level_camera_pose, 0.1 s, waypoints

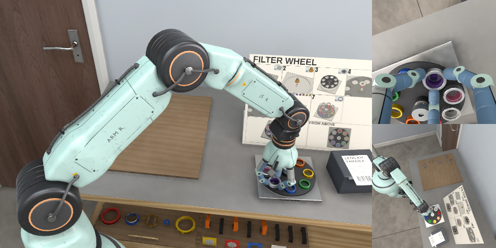R 243 791 709, 0 100 0, -55 0 84, 33, tips 0 -23 146, 21 12 146, -21 12 145. Base. Camera 829, -1 63 78, 100 2 0
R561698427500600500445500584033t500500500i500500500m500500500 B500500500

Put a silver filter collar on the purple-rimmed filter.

R561698427499600499445500583018t500503498i497498499m504499499 B499500500
